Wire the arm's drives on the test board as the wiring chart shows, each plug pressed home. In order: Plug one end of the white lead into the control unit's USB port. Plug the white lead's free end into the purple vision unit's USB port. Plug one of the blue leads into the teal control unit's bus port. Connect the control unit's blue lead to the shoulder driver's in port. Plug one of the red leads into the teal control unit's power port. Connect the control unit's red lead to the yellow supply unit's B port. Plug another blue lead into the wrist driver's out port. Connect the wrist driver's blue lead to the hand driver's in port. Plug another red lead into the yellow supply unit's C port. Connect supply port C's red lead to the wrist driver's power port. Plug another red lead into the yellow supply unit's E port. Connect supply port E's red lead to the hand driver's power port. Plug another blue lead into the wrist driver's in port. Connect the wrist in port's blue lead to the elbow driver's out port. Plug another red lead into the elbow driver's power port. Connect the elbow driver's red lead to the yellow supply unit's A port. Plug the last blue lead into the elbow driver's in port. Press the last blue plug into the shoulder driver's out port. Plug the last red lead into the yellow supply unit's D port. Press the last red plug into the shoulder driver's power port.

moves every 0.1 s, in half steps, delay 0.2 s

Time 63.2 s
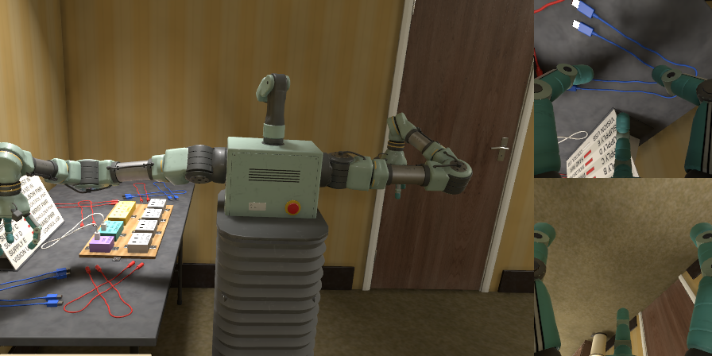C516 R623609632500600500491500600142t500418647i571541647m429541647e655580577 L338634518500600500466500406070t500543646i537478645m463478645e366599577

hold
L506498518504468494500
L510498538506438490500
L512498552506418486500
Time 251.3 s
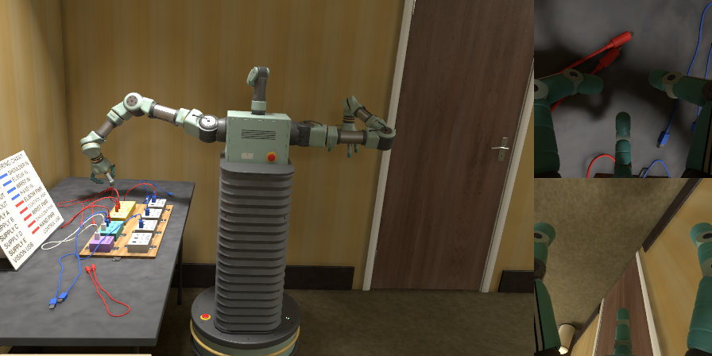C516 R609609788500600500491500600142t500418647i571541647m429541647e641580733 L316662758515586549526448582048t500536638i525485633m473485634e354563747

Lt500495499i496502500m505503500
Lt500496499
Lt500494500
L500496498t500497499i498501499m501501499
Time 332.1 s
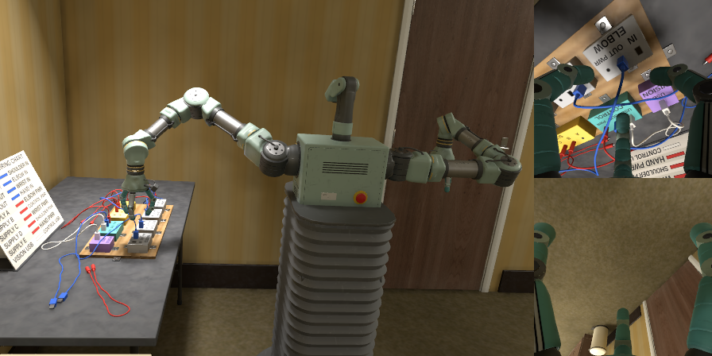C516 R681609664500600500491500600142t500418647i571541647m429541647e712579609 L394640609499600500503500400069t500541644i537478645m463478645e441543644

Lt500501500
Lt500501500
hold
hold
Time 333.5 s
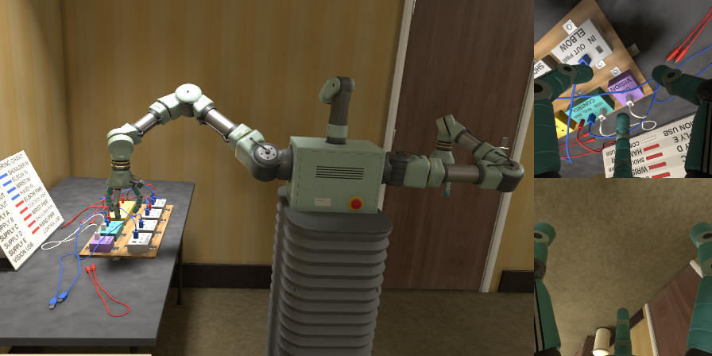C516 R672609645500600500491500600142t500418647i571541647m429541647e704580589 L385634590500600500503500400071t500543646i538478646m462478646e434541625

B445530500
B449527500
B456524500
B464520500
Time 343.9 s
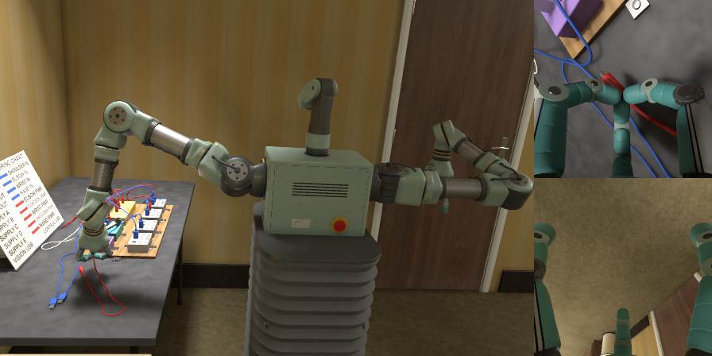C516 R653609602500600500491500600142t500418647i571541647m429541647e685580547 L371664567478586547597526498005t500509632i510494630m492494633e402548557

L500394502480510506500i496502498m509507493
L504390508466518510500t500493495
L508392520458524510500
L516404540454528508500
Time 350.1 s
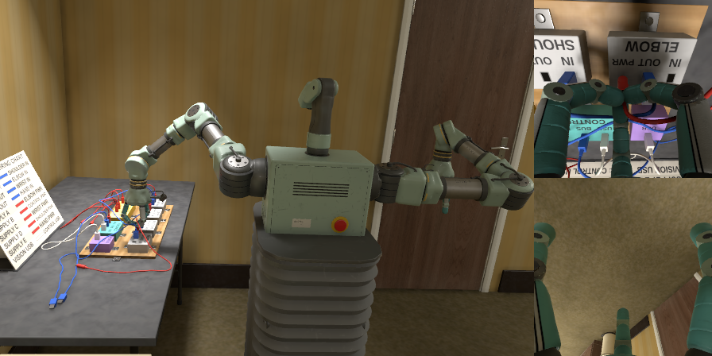C516 R654610602500600500491500600142t500418647i571541647m429541647e685579546 L392657617499600498560499420002t500509632i507496629m493493633e447554618

hold
hold
L500504498t500490494i493504495m513511488
L502506500500500498500t500489493i492504494m514511487
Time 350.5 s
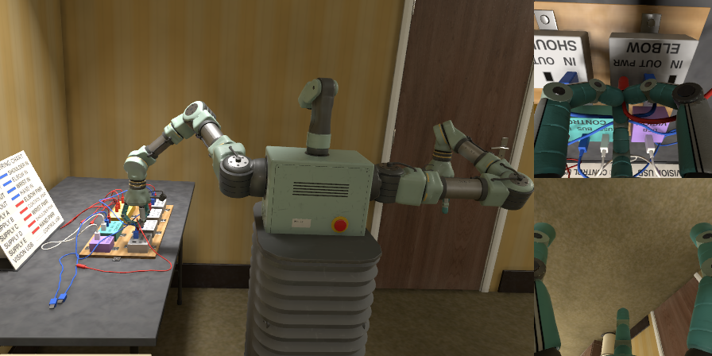C516 R654610602500600500491500600142t500418647i571541647m429541647e685579546 L393657618499600500560500420002t500509632i507496629m493493633e447553617

L502508500
L502510500m515512487
L502514500
L502518500
L500522498
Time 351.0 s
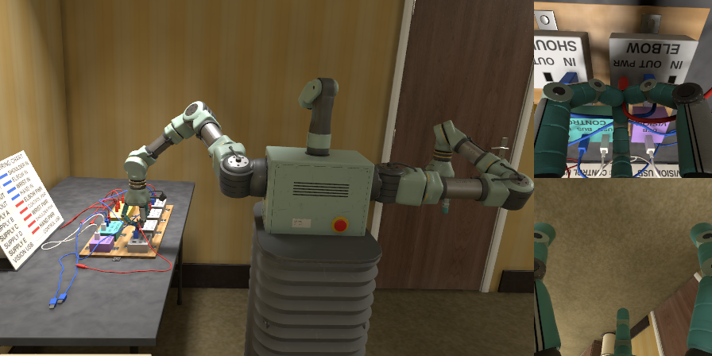C516 R654610602500600500491500600142t500418647i571541647m429541647e685579546 L393658618500600500560500420002t500508632i507496629m493493633e447554618

L500526498
L500522498
L502524500
hold
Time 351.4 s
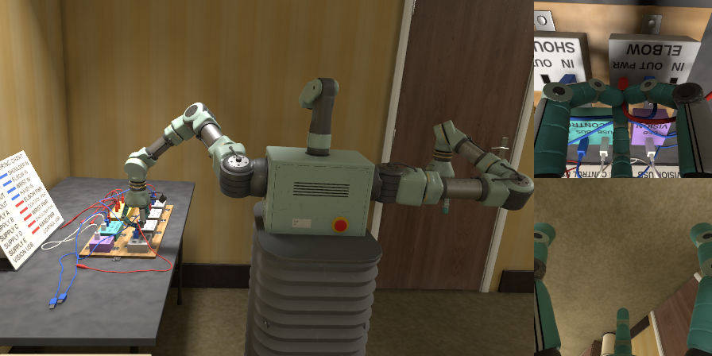C516 R654610602500600500491500600142t500418647i571541647m429541647e685579546 L393659618499600500560500420002t500509632i507496629m493493633e446555618

L500522500
L500514500
L500506500m514512487
Lt500494495i495502497m509508491
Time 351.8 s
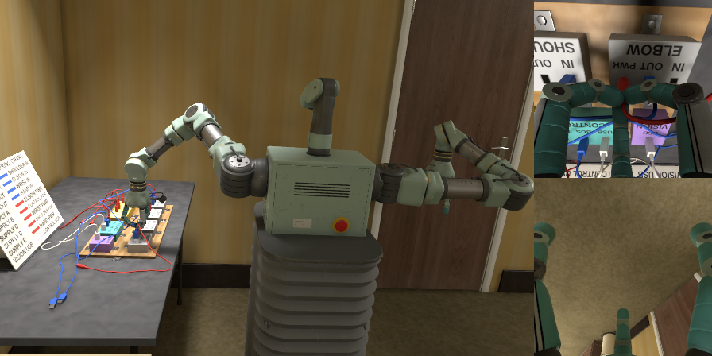C516 R654610601500600500491500600142t500418647i571541647m429541647e685579547 L393659618499600500560501420002t500509632i508496628m493493633e446555618

L502506500t500504499i503498502m498502497
Lt500510500i509494503m491498499
L502504498t500511502i511493505m489497501
Li508495503m490495502
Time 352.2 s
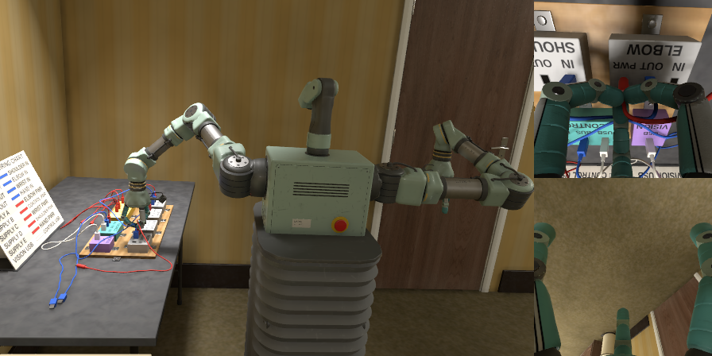C516 R654610602500600500491500600142t500418647i571541647m429541647e685579547 L393659618500600500560500420003t500510631i507496628m493493632e446555618

Lt500503500i503498501m492496502
Lm494497501
hold
Lm498499500
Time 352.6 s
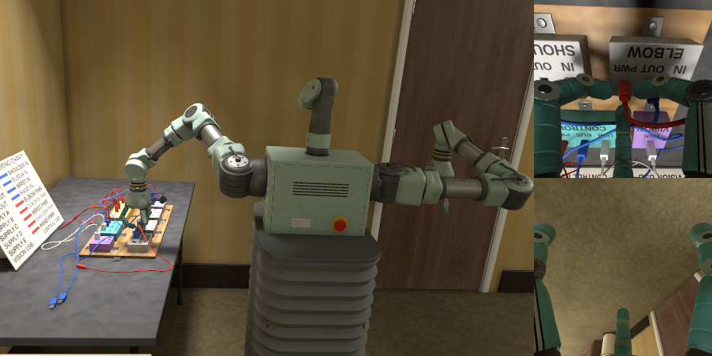C516 R654610602500600500491500600142t500418647i571541647m429541647e685580546 L393660618500600500560500420025t500520633i517490633m482490632e446555618

Lm500499500
Lm501500500
Lm502500500
Lm502501500
L498492498m502501500
L500462498m502501500
L500426498
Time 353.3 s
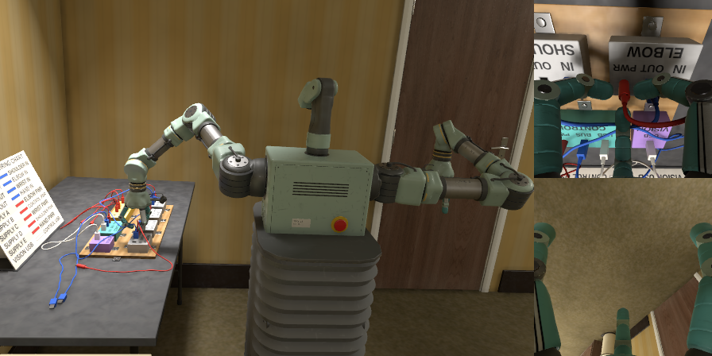C516 R654610602500600500491500600142t500418647i571541647m429541647e685580546 L393660618500600500560500420026t500520632i517490632m481489633e446555618

L500398498
L500392498e526432482
L500404498
L500422498
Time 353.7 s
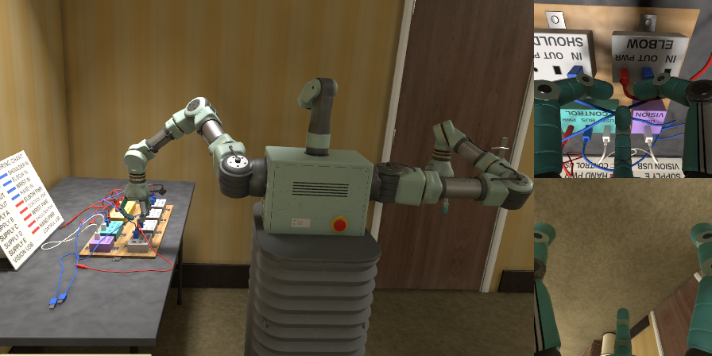C516 R654609602500600500491500600142t500418647i571541647m429541647e685579546 L393649618500600500560500420025t500520632i517490632m482490632e449548617

L498452498
hold
hold
hold
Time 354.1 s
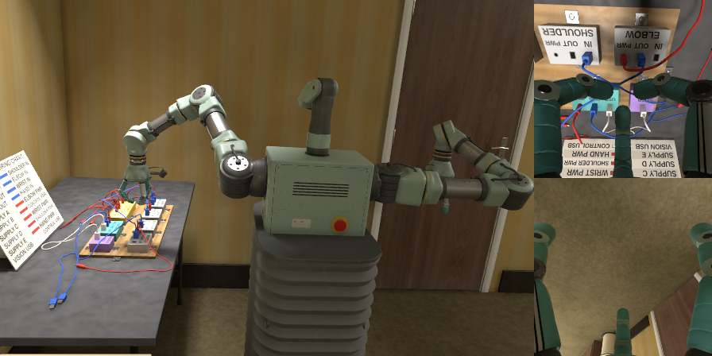C516 R654610602500600500491500600142t500418647i571541647m429541647e685580546 L393634618500600500560500420024t500520632i517490632m482490632e453539614

hold
R500494498 L500494496
R500482498e500484504 L500484496e500486500
R498466498e500468504 L500466498e500470500
R498448498e500454506 L500450500e502456500
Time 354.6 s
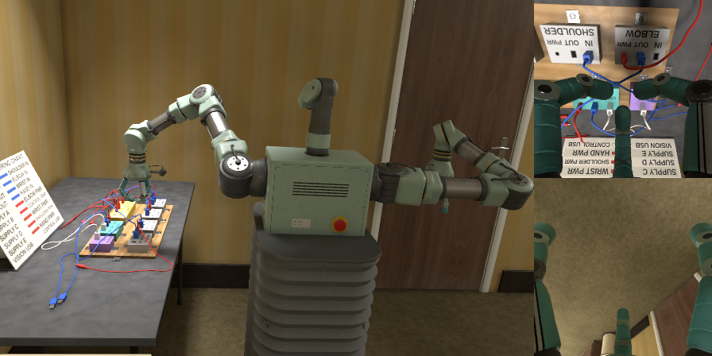C516 R654609602500600500491500600142t500418647i571541647m429541647e685580546 L393634618500600500560500420024t500520632i517490632m482490632e453539613

R498442498e500452508 L498444498e502452500
R500446498e500452506 L498448498e502454502
R500448498e500452504 L498450498e500454502
R500450498e500450504 L500450498e500454502
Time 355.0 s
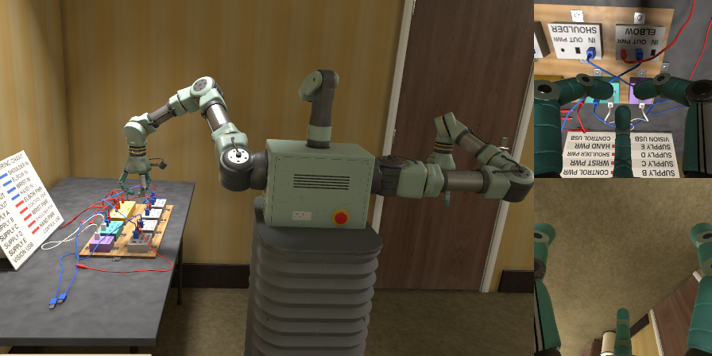C516 R654602602500600500491500600142t500418647i571541647m429541647e685573547 L393626618500600500560500420024t500520632i517490632m482490632e453531613

R498450498e500452504 L500452498e500454502
R498450498e500450504 L500452498e500454502
R500452496e500452502 L500454498e500456504
R500462496e500456498 L498464498e498462504
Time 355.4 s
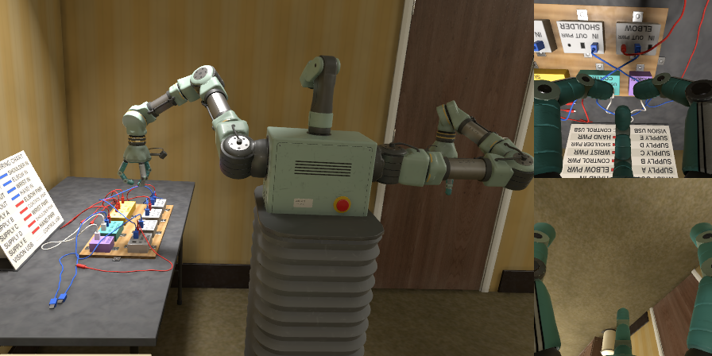C516 R654592602500600500491500600142t500418647i571541647m429541647e685564547 L393617618500600500560500420024t500520632i517490632m482490632e453522613

Re500472498 L498480496
hold
R498498498
L500498498
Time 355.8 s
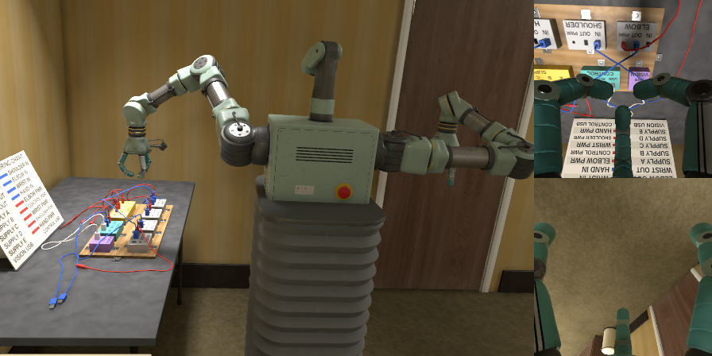C516 R654586602500600500491500600142t500418647i571541647m429541647e685556546 L393610618500600500560500420024t500520632i517490632m482490632e453515613

hold
hold
hold
B503501500
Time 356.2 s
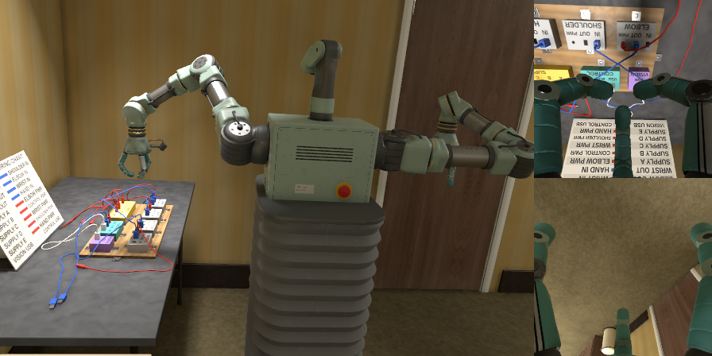C516 R654586602500600500491500600142t500418647i571541647m429541647e685556546 L393610618500600500560500420024t500520632i517490632m482490632e452515613

B509503500
B517504500
B524506500
B530508501
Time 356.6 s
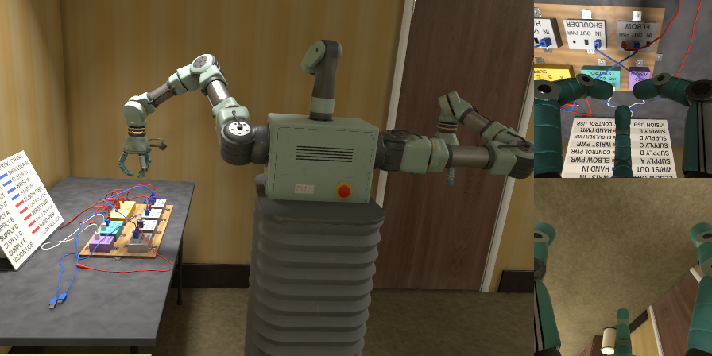C516 R653586602500600500491500600142t500418647i571541647m429541647e684556548 L393610619500600500560500420024t500520632i517490632m482490632e452515615

B536510501
B541511500
B545512500
B549513501
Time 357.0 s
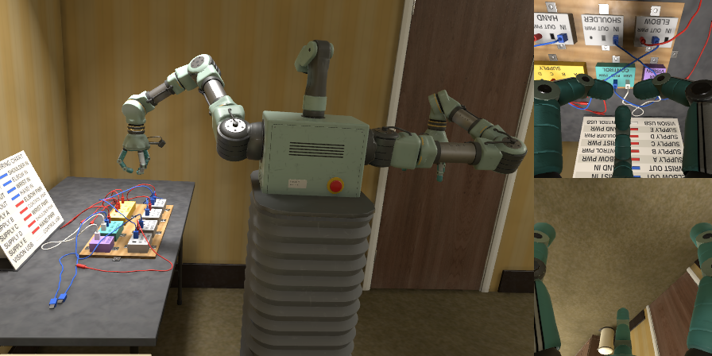C516 R649586616500600500491500600142t500418647i571541647m429541647e680556561 L388610631500600500560500420024t500520632i517490632m482490632e447515627

B553514501
B555515501
B557516501
B558516500
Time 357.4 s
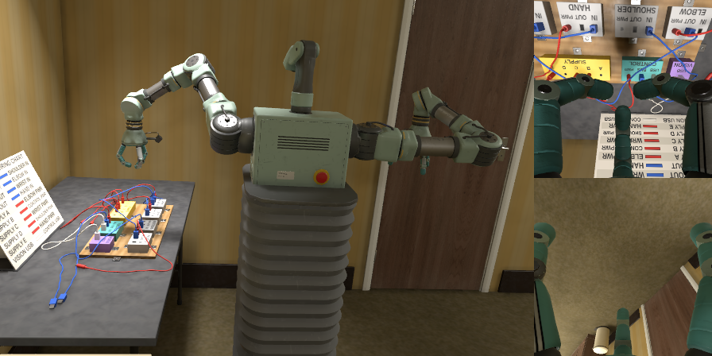C516 R641586636500600500491500600142t500418647i571541647m429541647e673556581 L381610651500600500560500420024t500520632i517490632m482490632e440515647

B558516500
B556515501
B554515501
B552514501
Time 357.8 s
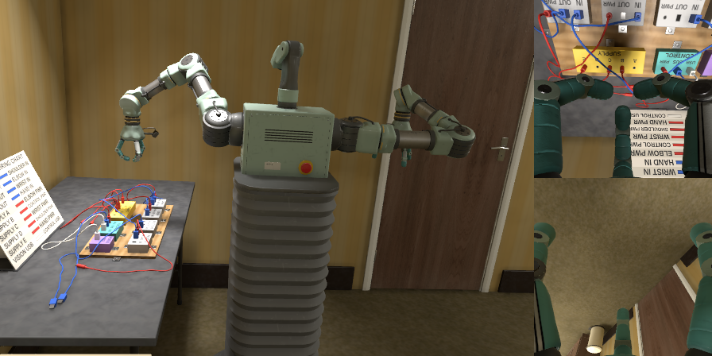C516 R632586661500600499491500600142t500418647i571541647m429541647e664556605 L371610676500600500560500420024t500520632i517490632m482490632e431515671

B549513500
B545512500
B540511501
B534509501
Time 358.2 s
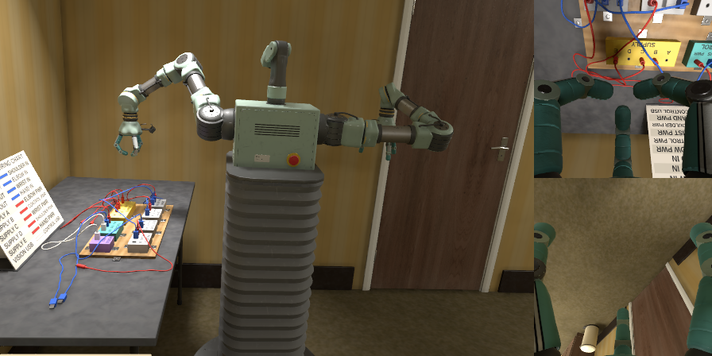C516 R624586683500600500491500600142t500418647i571541647m429541647e656556627 L363610697500600500561500420024t500520632i517490632m482490632e422515693

B528507500
B522506500
B516505500
B509502500
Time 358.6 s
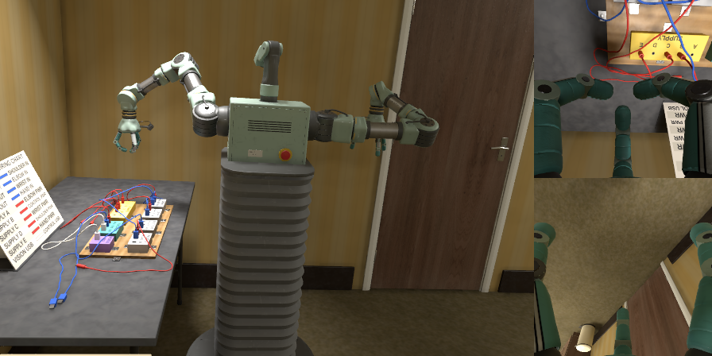C516 R618586698500600499491501600142t500418647i571541647m429541647e650556642 L357611712500600500561499420024t500520632i517490632m482490632e417514708

hold
hold
hold
hold
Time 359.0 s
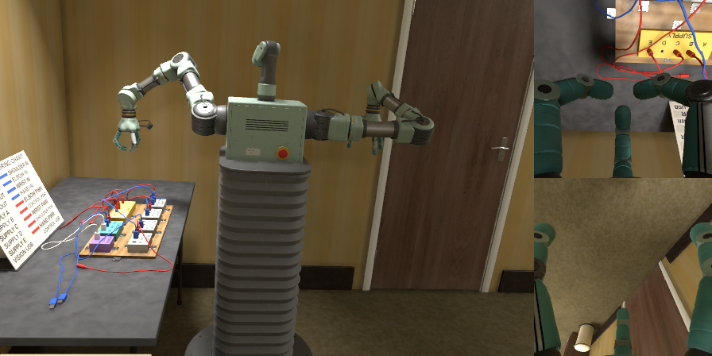C516 R616586702500600499491501600142t500418647i571541647m429541647e648556646 L355610716500600500561499420024t500520632i517490632m482490632e415514712

hold
hold
hold
hold
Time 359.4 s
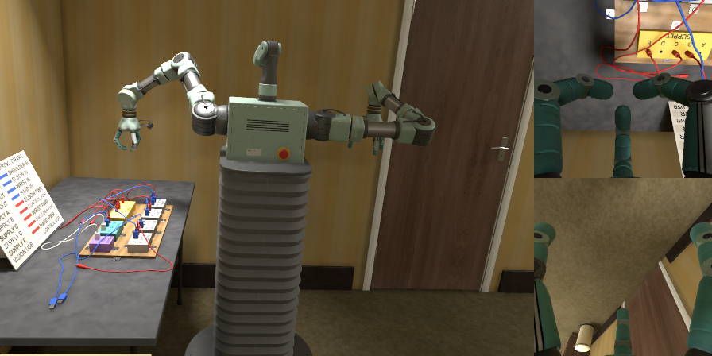C516 R617586702500600500491500600142t500418647i571541647m429541647e649556647 L356610716500600500561500420024t500520632i517490632m482490632e415515712

hold
L500498496
L498502492500494498500
L496508482502484494500
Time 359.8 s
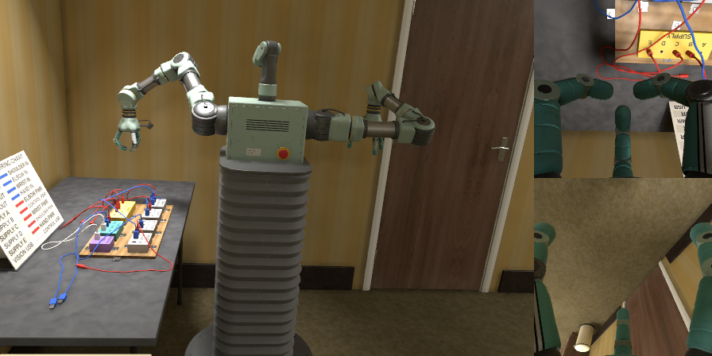C516 R617586702500600500491500600142t500418647i571541647m429541647e649556647 L356610716500600500561500420024t500520632i517490632m482490632e415515712

L494516466504472490500
L492524450506460486500e458516488
L492530438506446482500e448524484
L490536424508434478500e436530478
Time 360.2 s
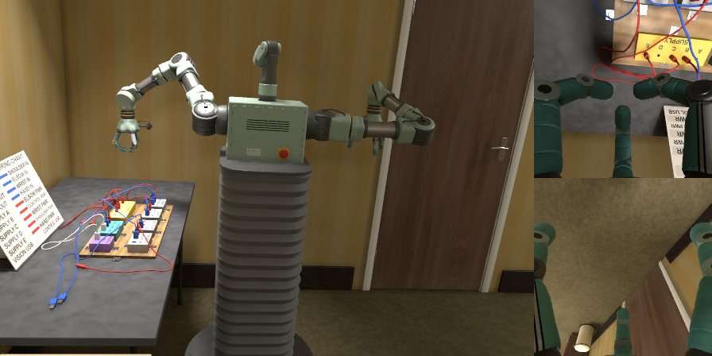C516 R617586702500600500491500600142t500418647i571541647m429541647e649556647 L356612713503600501567498426024t500520632i517490632m482490632e413515711

L492542414508422474500e424532466
L490542404508410472500e416536458
L492544394508400470500e412540448
L490544386508392468500e408546438
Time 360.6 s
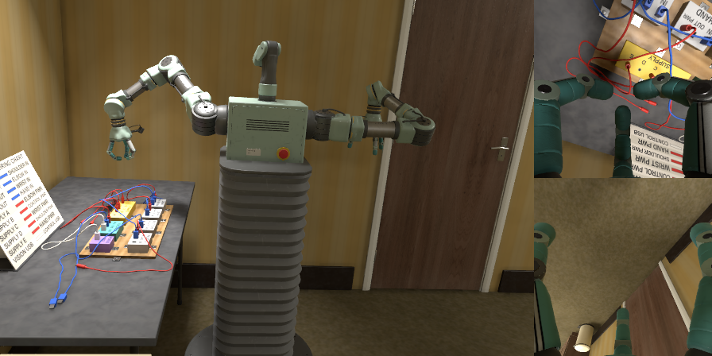C516 R617586702500600500491500600142t500418647i571541647m429541647e649556646 L354618701515599509590491458024t500520632i517490632m482490632e402519707

L492544378510386468500e406550428
L490542370510382468500e408554418
L492538362510378470500e412556408
L492536352508376470500e418558398
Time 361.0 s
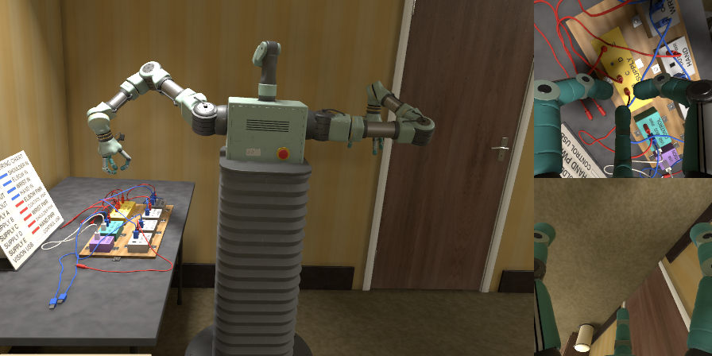C516 R617586702500600500491500600142t500418647i571541647m429541647e649556647 L353627681522594527593472521024t500520632i517490632m482490632e385527696

L497530346508376472500e426558390
L503526338508378476500e436558388
L511520334508380480500e446560384
L517514330506384484500e456556380
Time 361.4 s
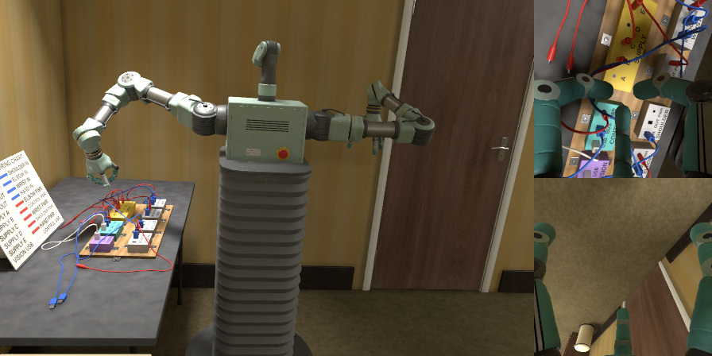C516 R616586702500600500491500600142t500418647i571541647m429541647e649556647 L351633656510588546545455577024t500520632i517490632m482490632e369538677

L525508330506390488500e466552384
L535502334504398492500e478548380
L543500340504404494500e484546390
L548494350502414496500e494542396
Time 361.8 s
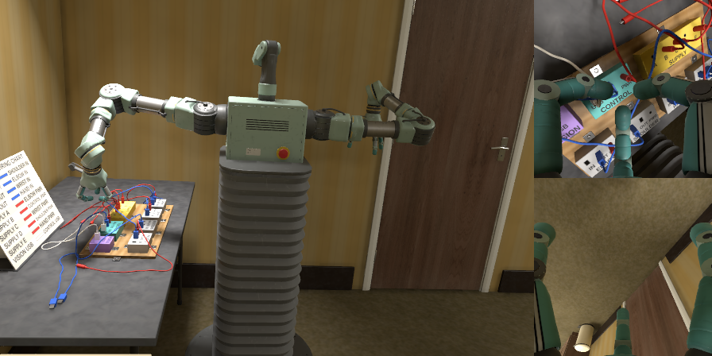C516 R616586702500600500491500600142t500418647i571541647m429541647e649555647 L352637625484586548476449583024t500520632i517490632m482490632e360548655

L552486362500422498500
L554486380500432500500
L552486398498442502500
L546486414498452502500
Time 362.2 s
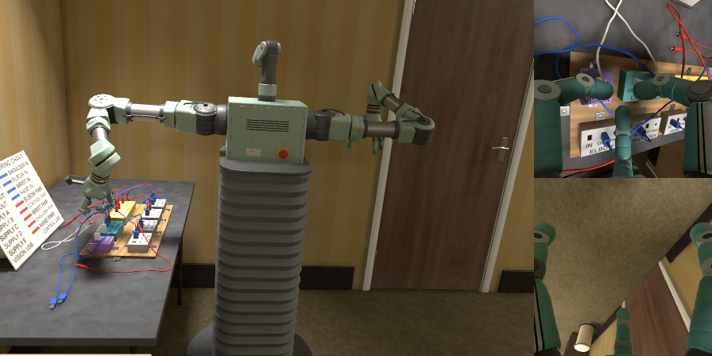C516 R616586702500600500491500600142t500418647i571541647m429541647e649556647 L359636596462586534434450555024t500520632i517490632m482490632e358556635

L538488432498462502500
R500498500 L528490450498474502500
L518492470498484502500
L510496486
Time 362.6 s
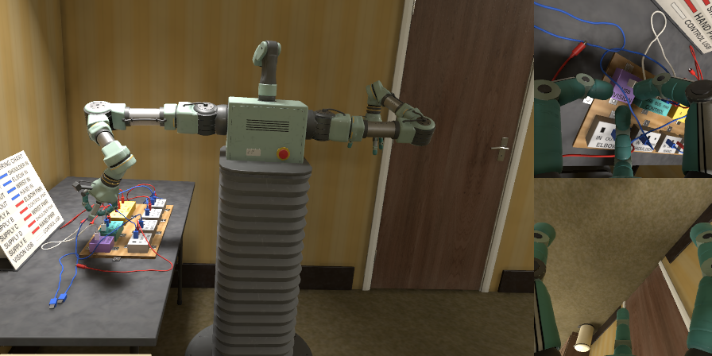C516 R617586702500600500491500600142t500418647i571541647m429541647e649556647 L367634579453586519420449531024t500520632i517490632m482490632e359560623

hold
hold
hold
hold
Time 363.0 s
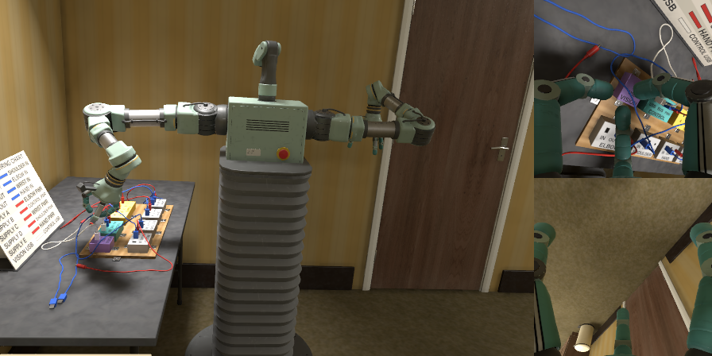C516 R616586702500600500491500600142t500418647i571541647m429541647e649556647 L370633575451586515418449526024t500520632i517490632m482490632e359561620

hold
hold
L500498500
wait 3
L496526496
L490554492
L490582490502500500500
L494592492
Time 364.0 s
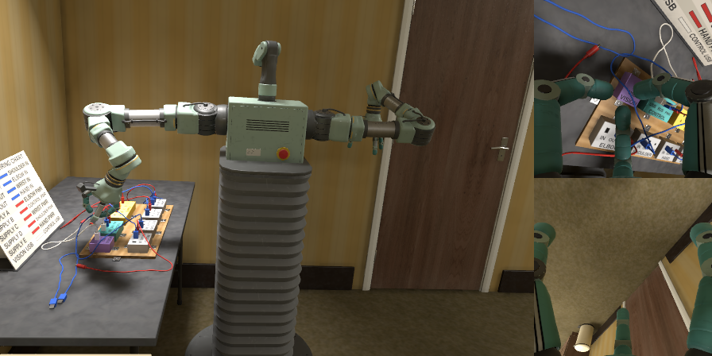C516 R616586702500600500491500600142t500418647i571541647m429541647e649556647 L370634575451586515418449526024t500520632i517490632m482490632e360561620

L498592496
L500582500
L502568500
L500554500
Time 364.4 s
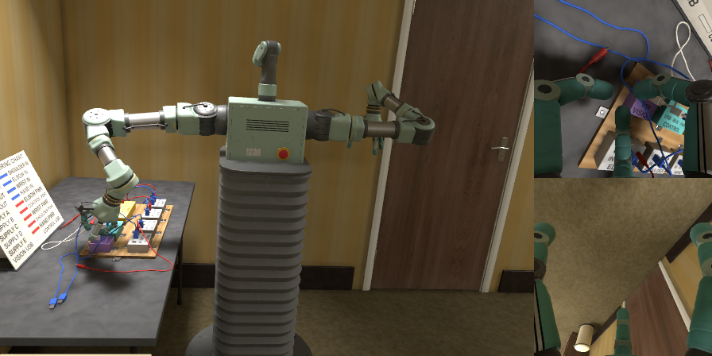C516 R616586702500600500491500600142t500418647i571541647m429541647e649556647 L368650574451585516418448525024t500520632i517490632m482490632e361566614

L500534498
hold
hold
hold
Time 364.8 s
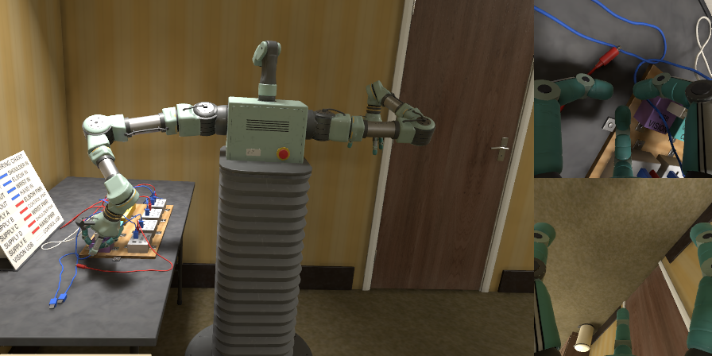C516 R616586702500600500491500600142t500418647i571541647m429541647e649556647 L368661574451586516418448525024t500520632i517490632m482490632e363570610

L490516488500498500500
L478536478500494500500
L476548476
L480544480500494500500
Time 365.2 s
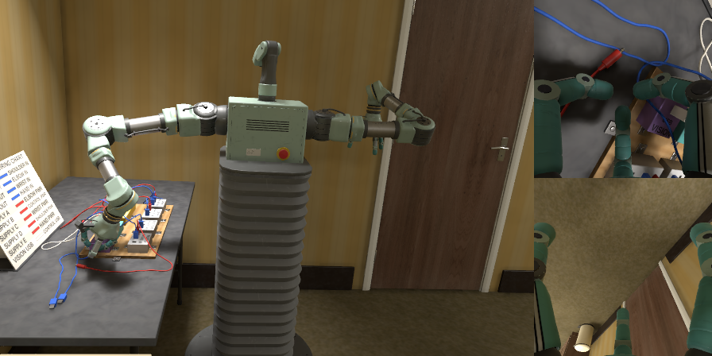C516 R617586702500600500491500600142t500418647i571541647m429541647e649556647 L367663573451586515418448525024t500520632i517490632m482490632e363571610

L486538486
L490532492
L496528496
L500522498
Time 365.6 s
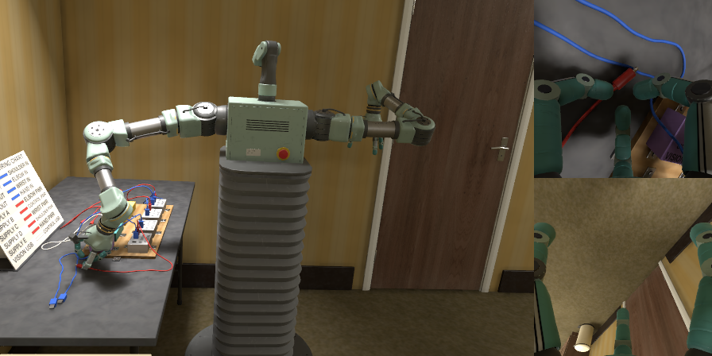C516 R616586702500600500491500600142t500418647i571541647m429541647e649556647 L364672569450586514417448522024t500520632i517490632m482490632e365575607

L500518498
L500514498
L500508500
hold
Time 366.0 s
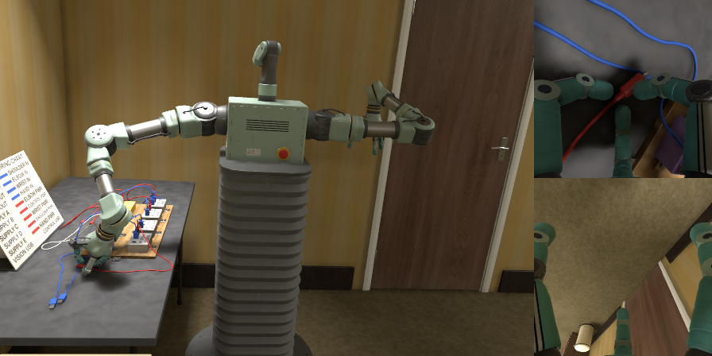C516 R616586702500600500491500600142t500418647i571541647m429541647e649556647 L363676569450586514417448522024t500520632i517490632m482490632e366578605

hold
Lt500496500i497501501m503501501
Li496501501m504501501
Lt500496501i496501501
Lt500496500i496501500m504501500
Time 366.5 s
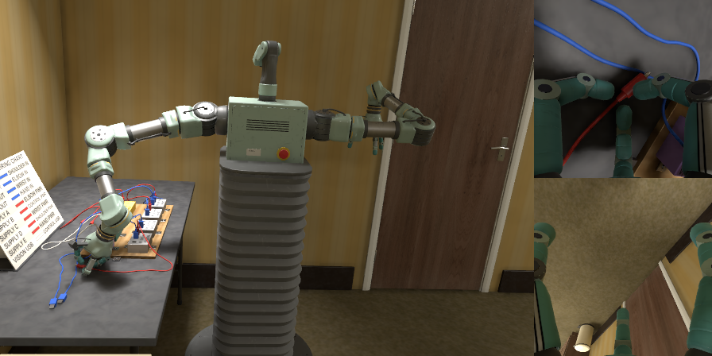C516 R617586702500600500491500600142t500418647i571541647m429541647e649556647 L363676569450586513417448522022t500519632i517491632m483492632e367578605

Lt500501500i496502500m505502500
Li496502500
Li496502500m504502500
Li496502500m504502500
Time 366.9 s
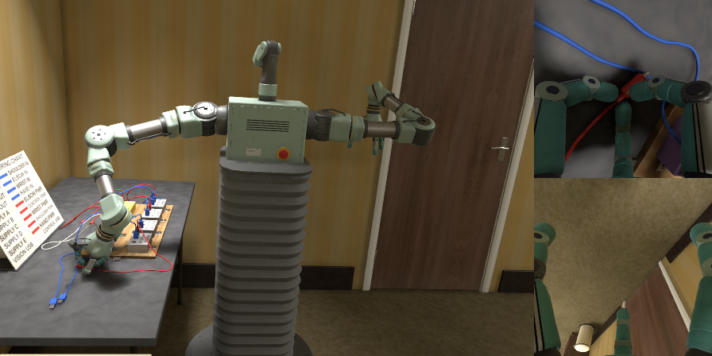C516 R617586702500600500491500600142t500418647i571541647m429541647e649556647 L363676569450586513417448522013t500516632i512493633m488493633e367578605

Lt500501501i496502500m501500500
Lt500498500i498501498m502501498
Lt500496499i495502496m505502496
hold
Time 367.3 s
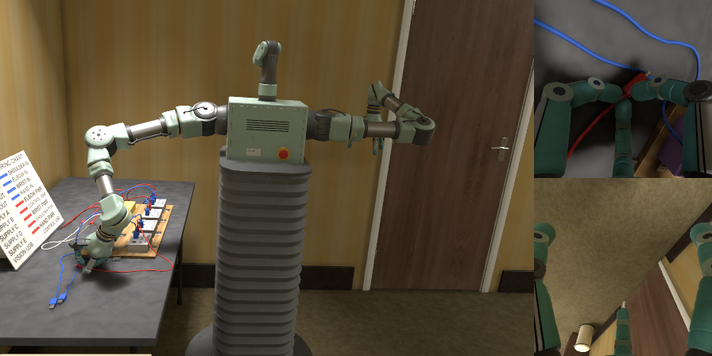C516 R617586702500600500491500600142t500418647i571541647m429541647e649556647 L364677569450586513417448522009t500518632i509495633m491495633e367578605

Lt500496499
hold
L500498500
L500490500
L498482500
L498472500i495503497m506503497
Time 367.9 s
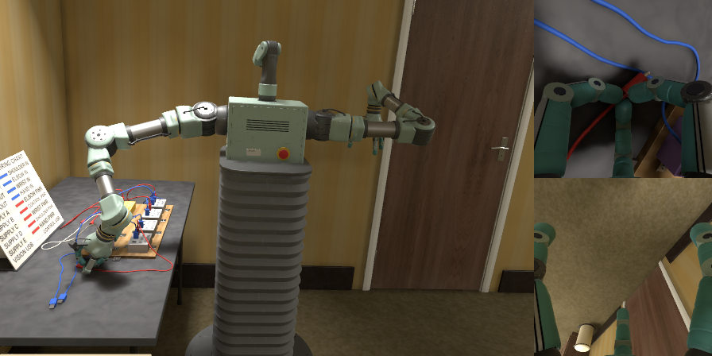C516 R617586702500600500491500600142t500418647i571541647m429541647e649556647 L363677569450585513417448522007t500515631i508496632m491495632e367578605

L500462500t500499500
L502448498
L500440500t500498500
L500456498i494502496
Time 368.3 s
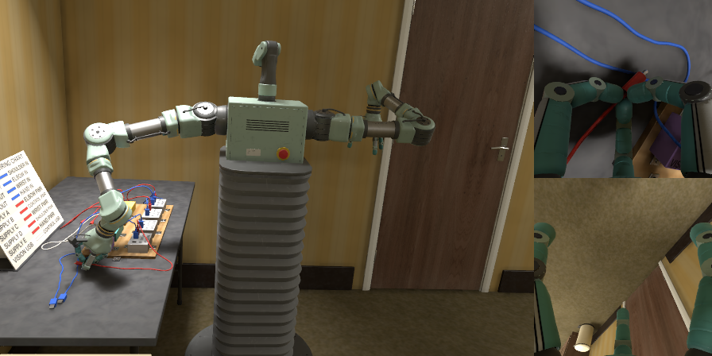C516 R616586702500600500491500600142t500418647i571541647m429541647e649556647 L363672569450586513417448522006t500514631i509496633m491496633e365576606

L500478500m506502496
Li493502496
hold
hold
